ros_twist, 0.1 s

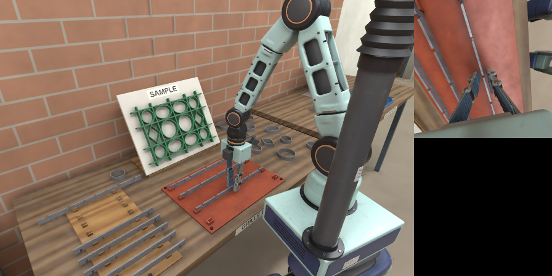R 327 128 34, -1 1 -100, -96 -29 0, 21. Base. Camera -333 542 650, 80 -37 -48, -42 -91 0

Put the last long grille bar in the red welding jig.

twist: {linear: {x: 0.001, y: 0.002, z: 0.100}, angular: {x: 0.00, y: 0.00, z: 0.00}}
gripper: {position: 0.021}
cmd_vel: {linear: {x: 0.000, y: 0.000}, angular: {z: 0.00}}
